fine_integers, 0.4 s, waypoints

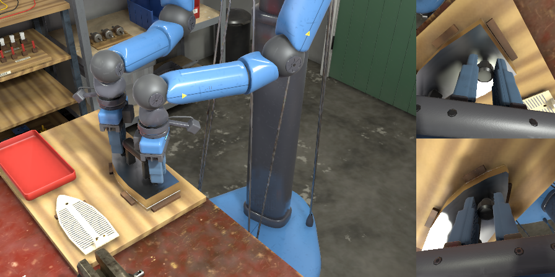R 423 -176 872, 0 0 -100, -89 -45 0, 24. L 457 -23 870, 0 0 -100, 89 45 0, 23. Base. Camera 1129 570 1623, -67 -45 -59, -55 84 -1
42259,-17633,87180,-26716,16491,44,2381,45663,-2338,87036,-16509,-26720,9,2310,0,0,0

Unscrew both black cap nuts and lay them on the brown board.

44025,-18226,88921,-25366,18506,56,1486,47622,-2814,88798,-18522,-25370,10,1482,4,-18,-1
